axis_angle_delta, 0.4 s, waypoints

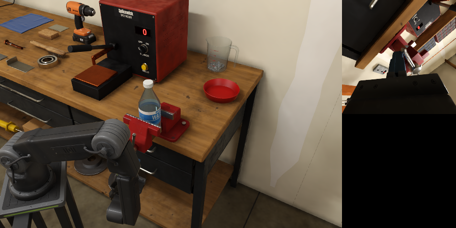R 325 30 -16, 46 87 18, -82 34 47, 0. Camera 277 -686 767, 19 76 -62, 97 -24 0

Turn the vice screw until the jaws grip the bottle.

position: -0.8 0.7 -0.5; rotation: -0.78 0.42 0.47 0.9
